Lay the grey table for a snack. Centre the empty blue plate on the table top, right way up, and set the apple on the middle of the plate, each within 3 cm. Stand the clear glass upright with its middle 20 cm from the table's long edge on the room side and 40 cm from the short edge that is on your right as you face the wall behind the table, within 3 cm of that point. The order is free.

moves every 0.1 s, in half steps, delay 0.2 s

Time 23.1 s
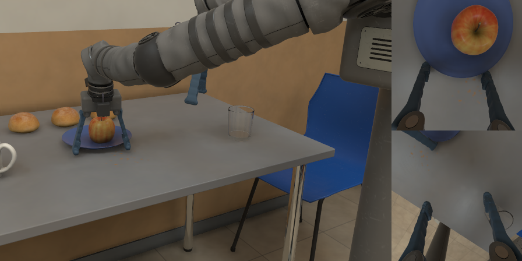C519 R505580546487599500519502598124e589511581 L442616534495599516594500533124e487537452

R524502519500500497500 L497472492500500500500
R548504539501502494500 L495442484
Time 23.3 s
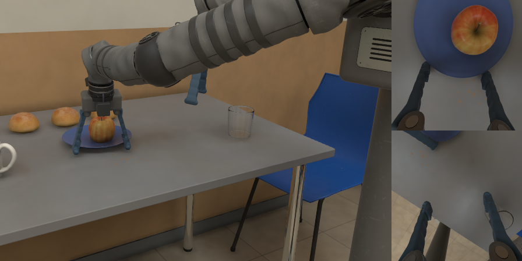C519 R505580546487599500519502598124e589511581 L442616534495598516594500533124e487537453

R575506562500502493500 L489408478
R588508569498504491500 L484394475500498500500
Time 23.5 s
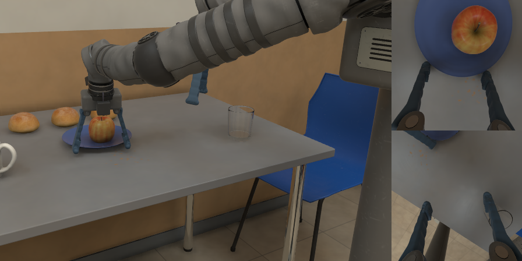C519 R507580547488599500519502598124e590511581 L441614534495598516594500533124e487537452

R596512576500504490500 L476386478499496498500
R598514577499504488500 L475388479e473442483
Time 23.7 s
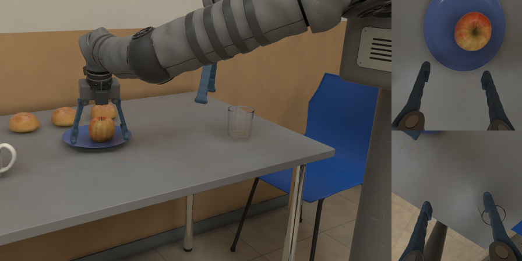C519 R513581553490599500520502598124e595510585 L441606532494598517594500533124e485534448

R597518575499504488500 L474400485499498498500
R593524573499504488500 L475418486
